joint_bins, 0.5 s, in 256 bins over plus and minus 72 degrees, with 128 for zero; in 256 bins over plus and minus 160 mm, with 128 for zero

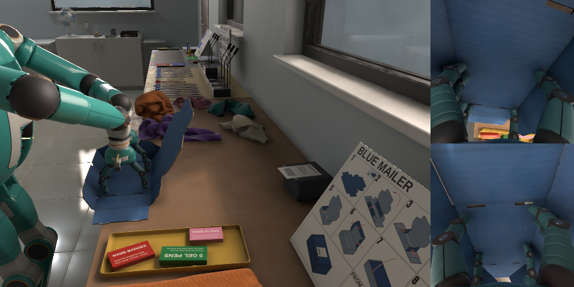R joints 80 47 -92 96 -96 59 65, 429 -113 25, -3 12 -99, -100 -3 3, 107, tips 0 -65 146, 12 53 150, -12 65 147. L joints 59 27 -60 90 -121 82 78, 431 11 19, 2 -18 -98, 98 20 -1, 116, tips 0 67 145, 12 -67 146, -12 -66 147. Torso joints 482. Base. Camera 583 -1136 576, 13 92 -38, 99 -14 0

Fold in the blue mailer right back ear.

114 154 144 110 175 134 66 232 128 126 127 128 142 125 128 128 128 128 128 128 127 128 127 127 232 128 128 129 128 129 129 128 128 128 129 128 128 128
